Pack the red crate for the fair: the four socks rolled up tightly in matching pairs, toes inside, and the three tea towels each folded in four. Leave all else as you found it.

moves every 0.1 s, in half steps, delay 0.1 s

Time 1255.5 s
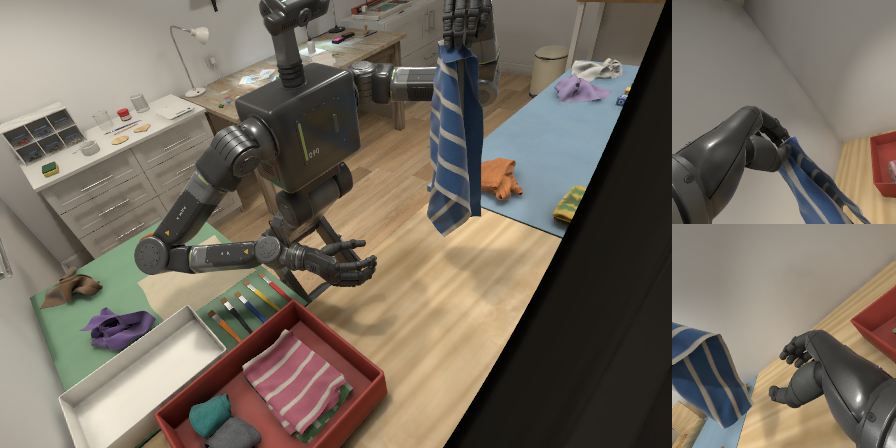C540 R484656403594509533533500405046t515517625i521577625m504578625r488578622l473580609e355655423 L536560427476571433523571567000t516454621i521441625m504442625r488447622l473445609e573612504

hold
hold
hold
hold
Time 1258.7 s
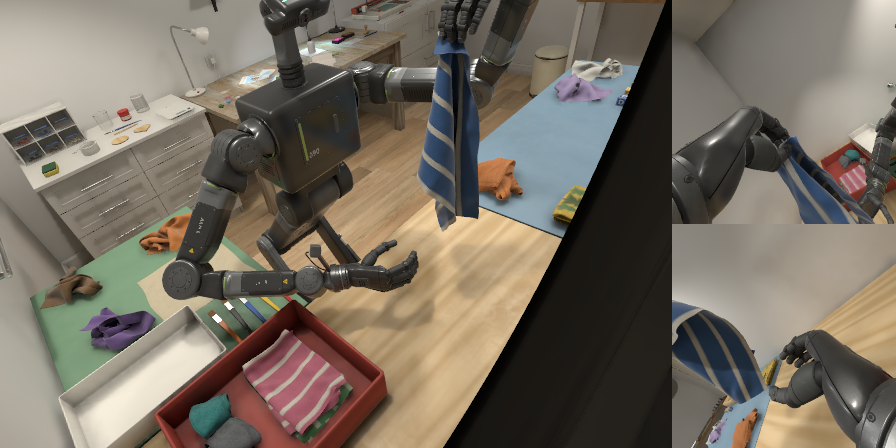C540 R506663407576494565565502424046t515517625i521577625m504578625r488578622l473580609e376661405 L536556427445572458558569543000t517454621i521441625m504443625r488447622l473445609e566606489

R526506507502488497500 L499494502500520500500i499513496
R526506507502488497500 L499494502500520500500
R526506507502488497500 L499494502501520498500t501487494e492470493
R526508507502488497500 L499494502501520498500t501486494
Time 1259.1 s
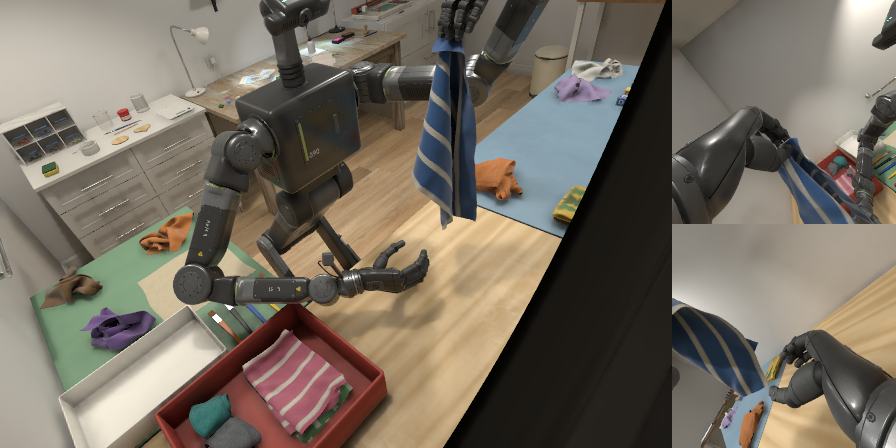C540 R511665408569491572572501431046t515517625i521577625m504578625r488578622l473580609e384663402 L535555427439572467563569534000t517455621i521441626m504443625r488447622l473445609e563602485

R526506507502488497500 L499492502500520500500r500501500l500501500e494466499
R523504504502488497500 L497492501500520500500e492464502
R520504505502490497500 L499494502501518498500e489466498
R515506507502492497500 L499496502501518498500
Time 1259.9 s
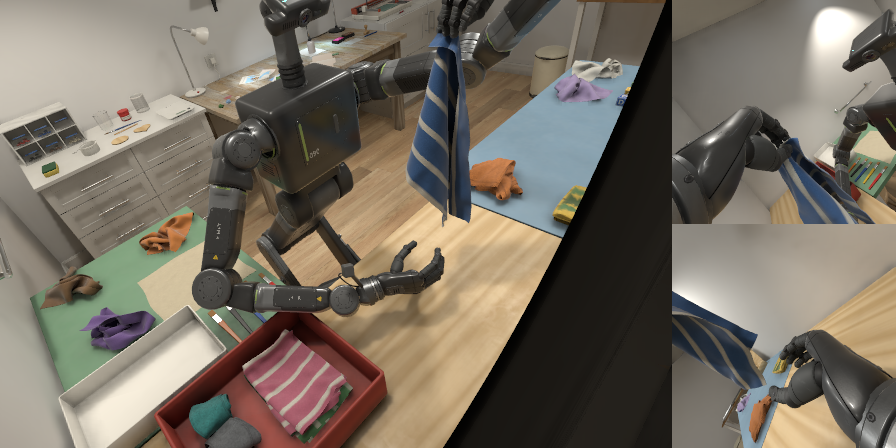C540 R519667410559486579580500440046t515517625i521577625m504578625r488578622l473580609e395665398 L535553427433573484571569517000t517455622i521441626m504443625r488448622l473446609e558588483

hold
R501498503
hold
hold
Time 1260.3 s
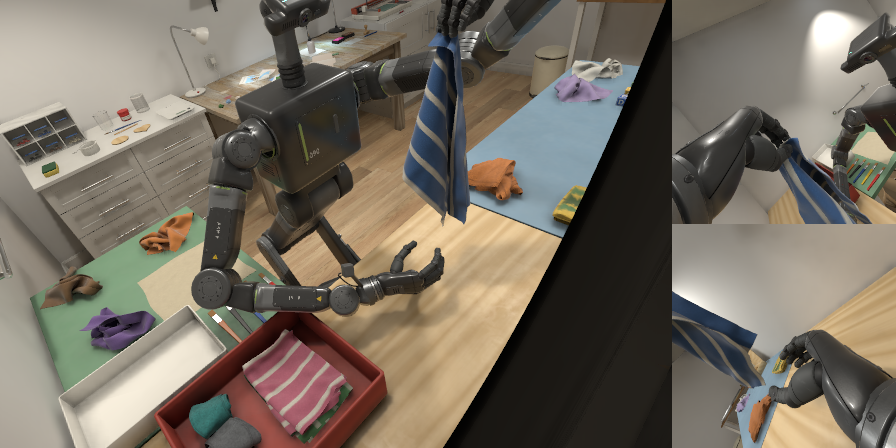C540 R519667410559486579580500440046t515517625i521577625m504578625r488578622l473580609e395664398 L535553427433573485571569516000t517455622i521441626m504444625r488448622l473446609e557587482

hold
L498498503
hold
L498498503
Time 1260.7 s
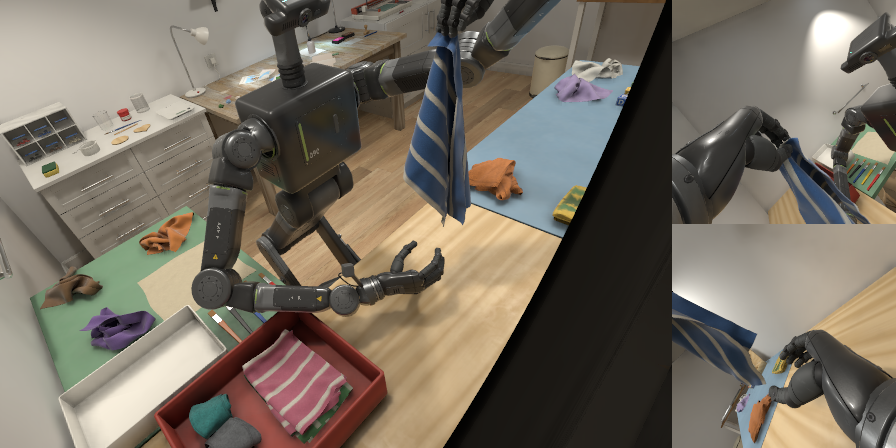C540 R519667410559486579580500440046t515517625i521577625m504578625r488578622l473580609e395664398 L535553427433573485571569516000t517455622i521441626m504444625r488448622l473446609e557587482

hold
hold
L500498504
hold
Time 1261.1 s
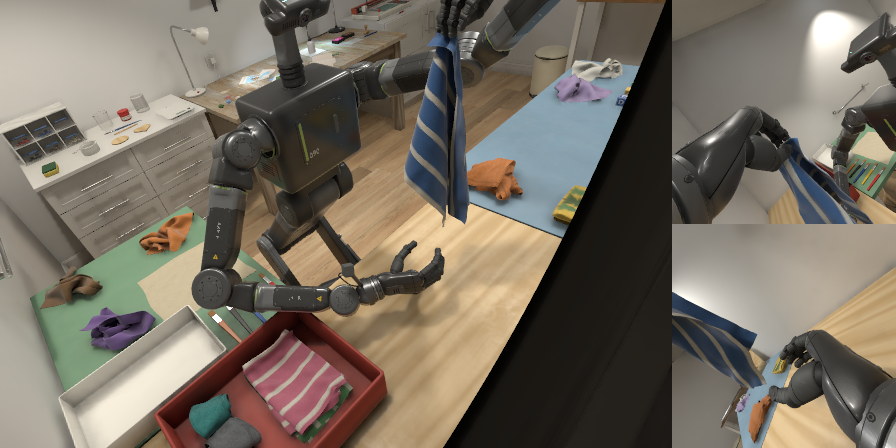C540 R519667410559486579580500440046t515517625i521577625m504578625r488578622l473580609e395664398 L535553427433573485571569516000t517455622i521441626m504444625r488448622l473446609e557588482

hold
hold
hold
hold
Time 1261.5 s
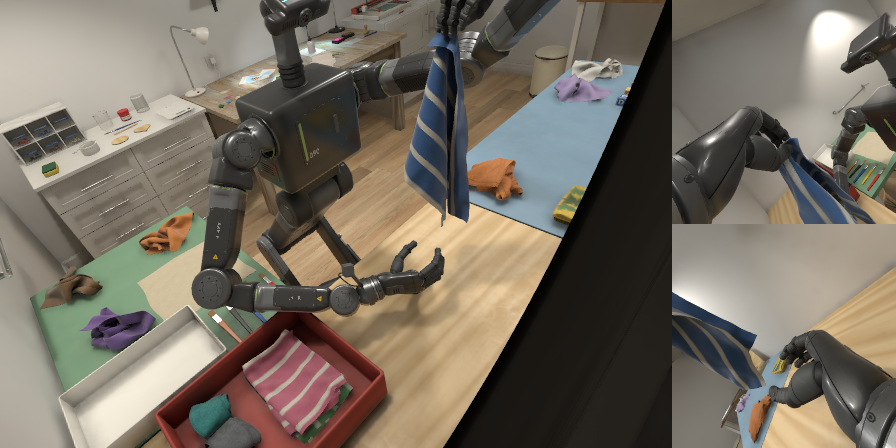C540 R519667410559486579580500440046t515517625i521577625m504578625r488578622l473580609e395664398 L535553427433573485571569516000t517455622i521441626m504444625r488448622l473446609e558588482

hold
hold
hold
hold
hold
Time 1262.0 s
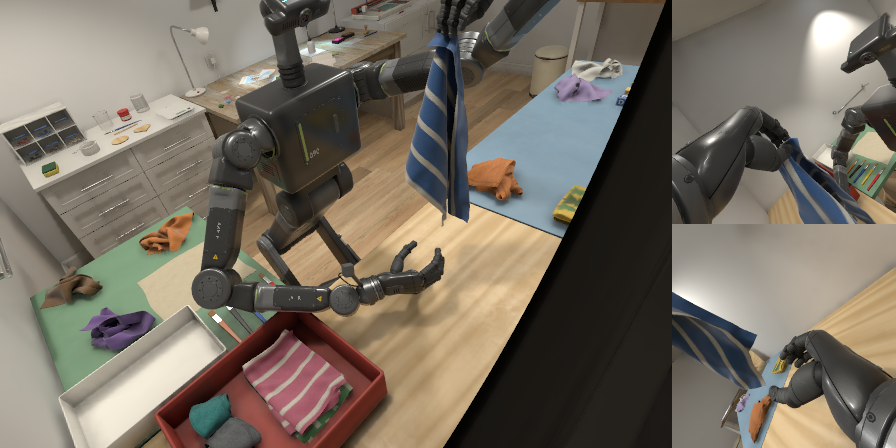C540 R519667410559486579580500440046t515517625i521577625m504578625r488578622l473580609e395664398 L535553427433573485571569517000t517455622i521441626m504444625r488448622l473446609e558588482

hold
hold
hold
hold
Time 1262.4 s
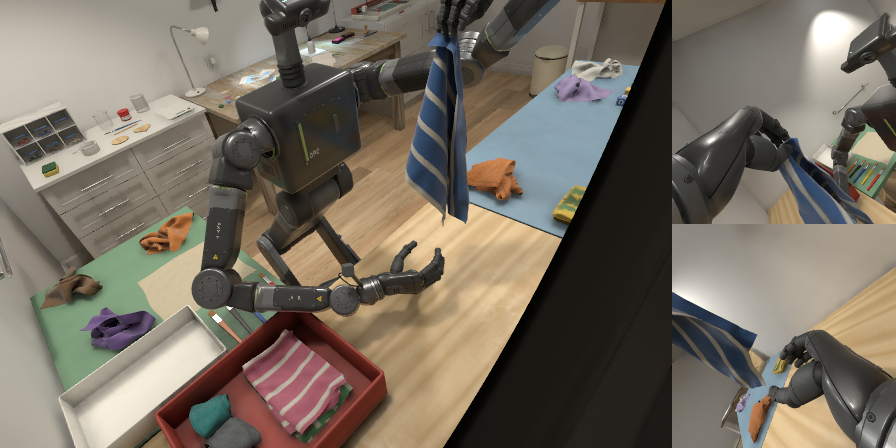C540 R519667410559486579580500440046t515517625i521577625m504578625r488578622l473580609e395664398 L535553427433573485571569516000t517455622i521441626m504444625r488448622l473446609e558588482

hold
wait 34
R507496509501496498500
R516494516503492499500
R525492524503490499500
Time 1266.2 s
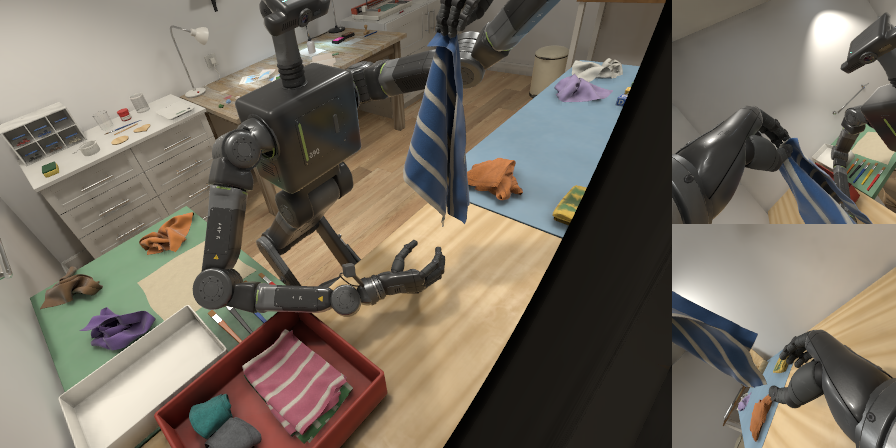C540 R520667411558485580581500442046t515517625i521577625m504578625r488578622l473580609e396665398 L534553427433573485571569516000t517455622i521441626m504444625r488448622l473446609e558588482

R531490530501488498500
R534490537501486498500
R535490539503486499500
R533488543e540498491
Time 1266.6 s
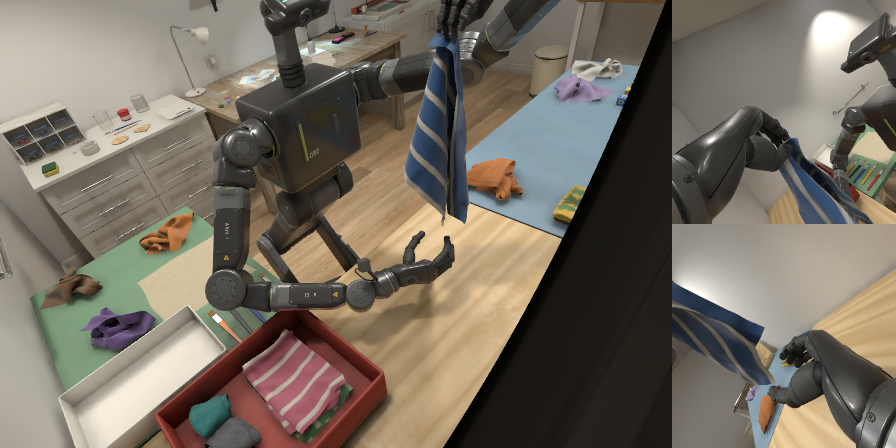C540 R526665417550483585586500449046t515517625i521577625m504578625r488578622l473580609e404665396 L535553427433573485571569516000t517455622i521441626m504444625r488448622l473446609e558588482

R529488545500496500500e530500497
R523488544e524506503
R517492541e519510507
R513492533e515508507
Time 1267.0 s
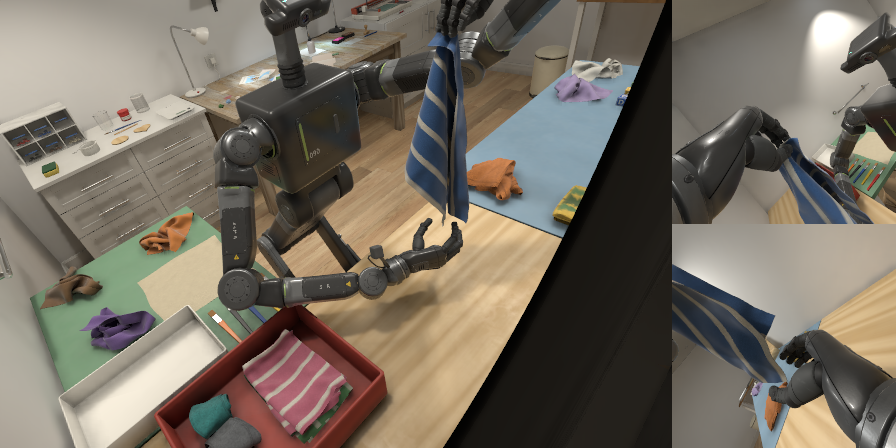C540 R532663426547483586588500452046t515517625i521577625m504578625r488578622l473580609e410665396 L535553427433573485571569516000t517455622i521441626m504444625r488448622l473446609e558588482

R509494524e509504505
R503496514e505502503
Re502502501
hold
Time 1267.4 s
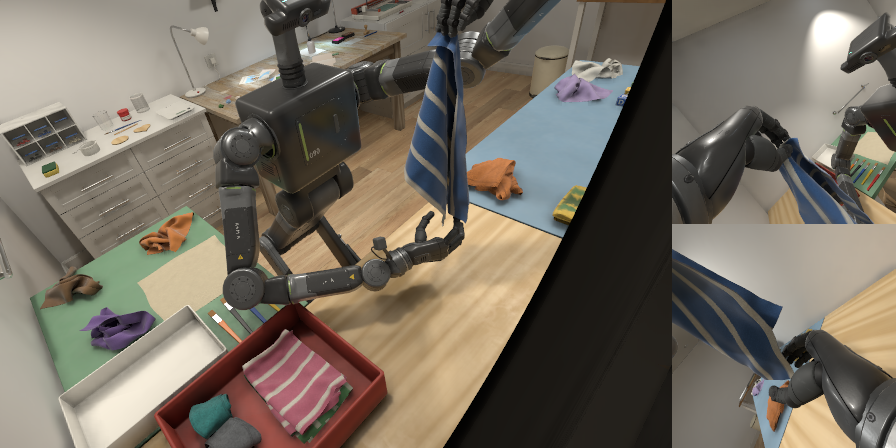C540 R534663431547483586588500452046t515517625i521577625m504578625r488578622l473580609e413666397 L535553427433573485571569516000t517455622i521441626m504444625r488448622l473446609e558588482

Rt500502500i500498500m500497500r500497500l500497500
Rt500505499m500499500
Rt500511498i500495499m500497499r500497500
Rt500502500i500499500m500499500
Rt500506499i500497500m500497500r500496500l500497500
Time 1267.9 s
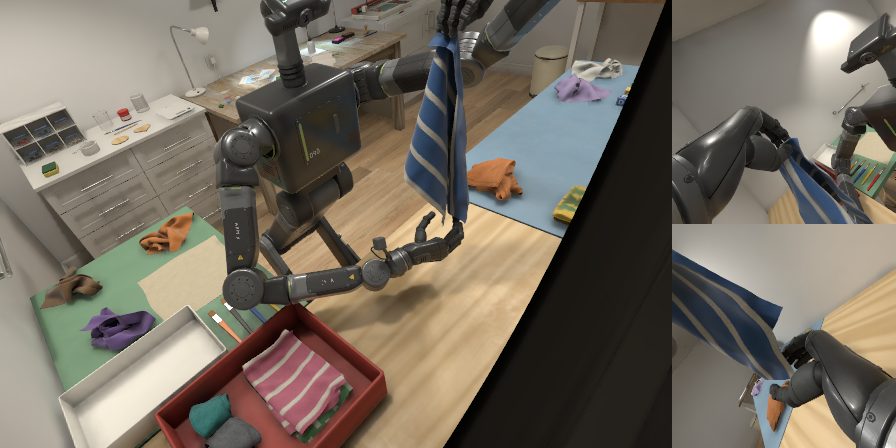C540 R534663430547483586588500452039t515522624i521575625m504576625r488576622l473577609e412667397 L535553427433573485571569516000t517455622i521441626m504444625r488448622l473446609e558588482

Rt500498501i500500501m500499501r500498500l500498500
Rt500502500i500499500r500497500l500497500
Rt500508498i500495499m500498499l500499500
Rt500501500i500495500m500495500r500496500l500496500
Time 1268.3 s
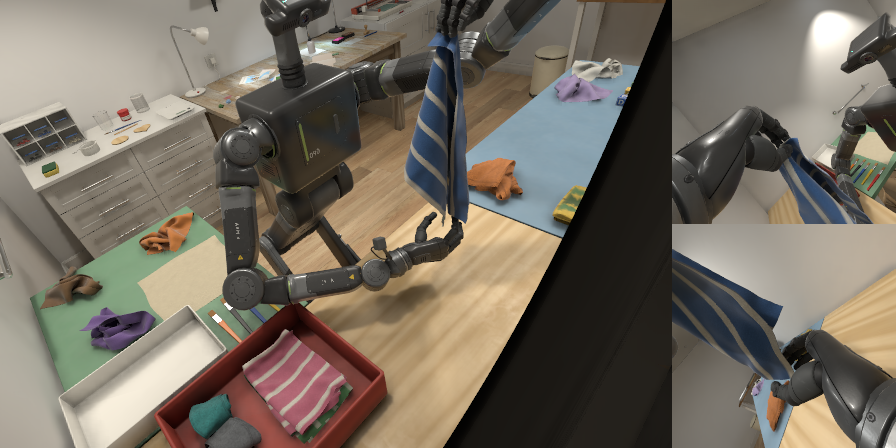C540 R534663430547483586588500452034t515524624i521573625m504574626r488572622l473574609e412667397 L535553427433573485571569516000t517455622i521441626m504444625r488448622l473446609e558588482

Rt500502500i500498500m500498500
Rt500505500i500497500m500497500
Rt500497501i500501500m500499500
Rt500503499i500497499m500497499r500497500l500497500
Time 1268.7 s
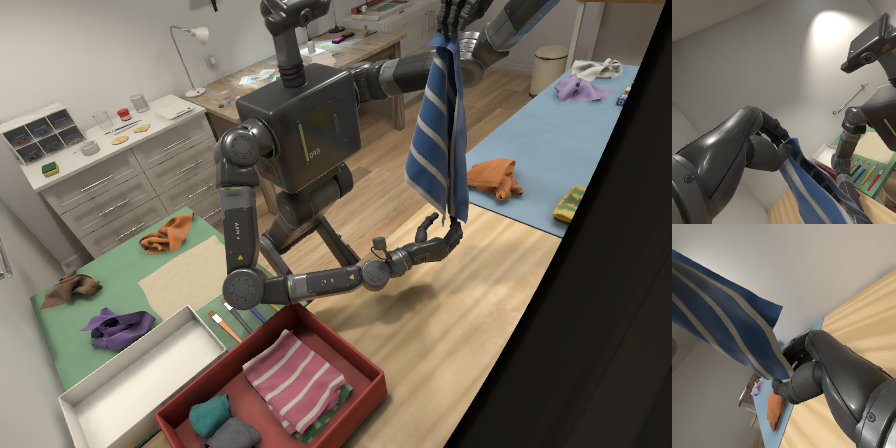C540 R534663430547483586588500452024t515530624i521568625m504570625r488569622l473571609e412667397 L535553427433573485571569516000t517455622i521441626m504444625r488448622l473446609e558588482

Rt500498501i500499501m500498500r500498500l500498500
Rt500502500i501500500m500499500r500497500l500497500
Rt501508499i500497500m500499500l500499500
Rt500499500i500498500m500498500
Rt500502500i500498500m500499500
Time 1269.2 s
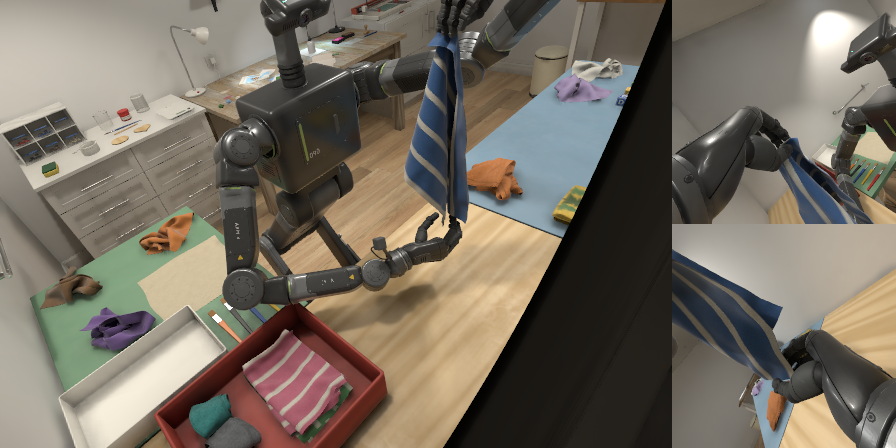C540 R534663430547483586588500452022t515530624i521567625m504568625r488566622l472568609e412667397 L535553427433573485571569516000t517455622i521441626m504444625r488448622l473446609e558588482

Rt500507498i500495499m500497499r500497500l500497500
Rt500500501i500497500m500496500
Rt500501500m500499500
Rt500506498i500496499m500498500
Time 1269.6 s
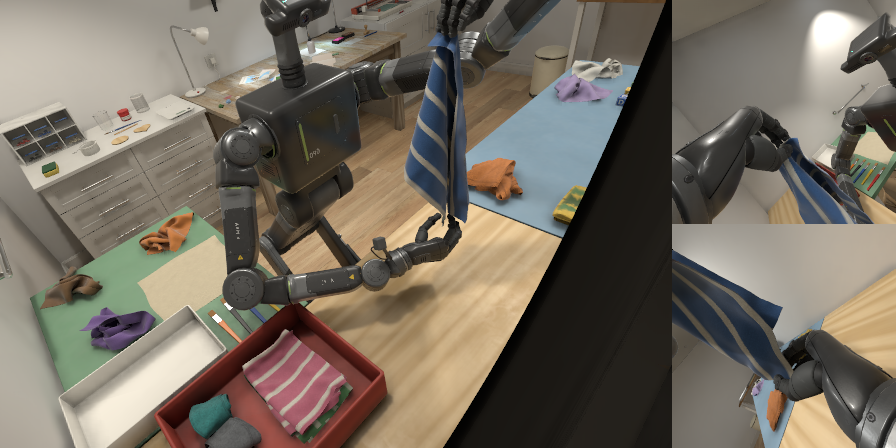C540 R534663430547483586588500452013t516536623i521562625m504565624r488563622l472566609e412667397 L535553427433573485571569516000t517455622i521441626m504444625r488448622l473446609e558588482

Rt500501500i500497500m500497500r500497500l500497500
Rt499501501i500497500m500496500r500495500l500495500
Rm500496501l500495500
Rt500501501i500497500m500496500r500495500l500495500
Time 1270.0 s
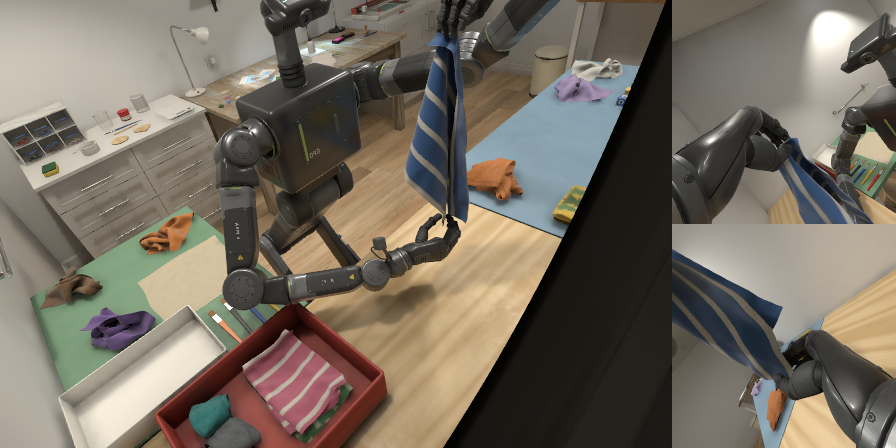C540 R534663430547483586588500452010t515536623i521560625m504562625r488560622l472563609e412667397 L535553427433573485571569516000t517455622i521441626m504444625r488448622l473446609e558588482

Rt500504500i500497500m500496500r500495500l500495500
Rt500504500i500497501m500495500r500495500l500495500
Rt500504500i500496500m500495500r500495500l500495500
Rt500504500i500495500m500495500
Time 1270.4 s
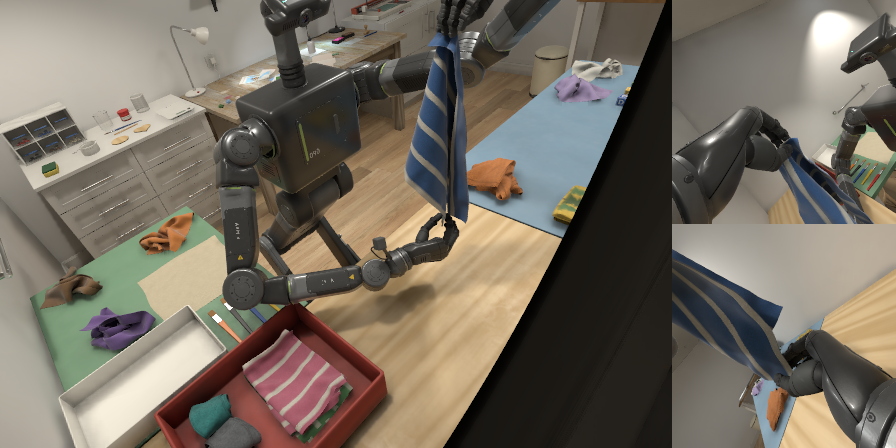C540 R534663430547483586588500452003t515538624i521557625m504557625r488554622l472557609e412667397 L535553427433573485571569516000t517455622i521441626m504444625r488448622l473446609e558588482

Rt500504500i500494500m500495500r500495500l501495500
Rt500505500i500495500m500495500r500495500l501495500
Rt500506500i500493499m500495500
Rt500507499i500493498m500495499
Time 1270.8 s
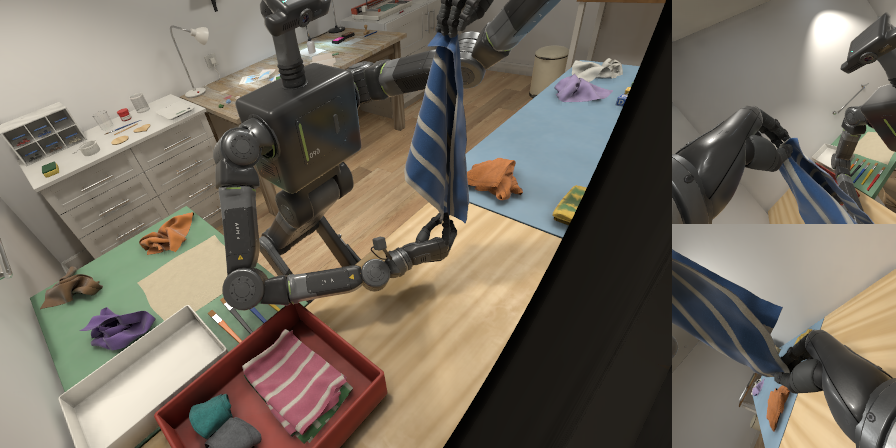C540 R534663430547483586588500452000t515540625i521553626m504552626r488549622l472551609e412667397 L535553427433573485571569516000t517455622i521441626m504444625r488448622l473446609e558588482

Rt501511496i499492497m500496498
Rt502521493i498487495m500493496
Rt502527490i498484494m501491496
hold
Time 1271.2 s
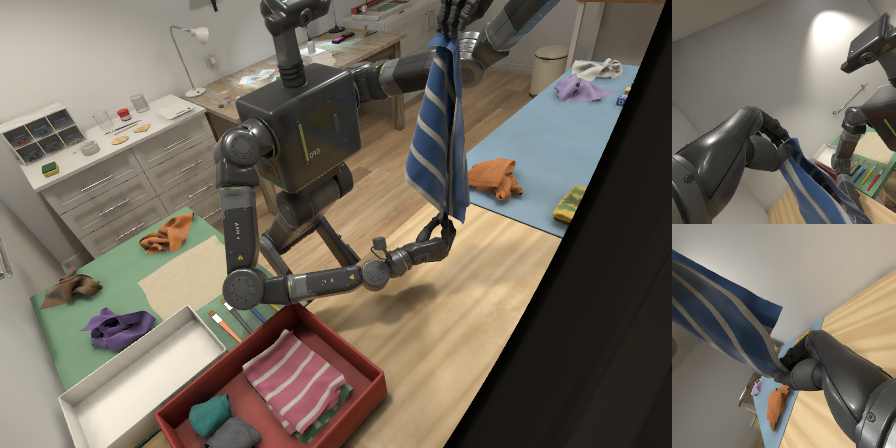C540 R534663430547483586588500452000t515540626i521552626m504550626r488547622l473549609e412667397 L535553427433573485571569516000t517455622i521441626m504444625r488448622l473446609e558588482

hold
hold
Rt502527490
hold
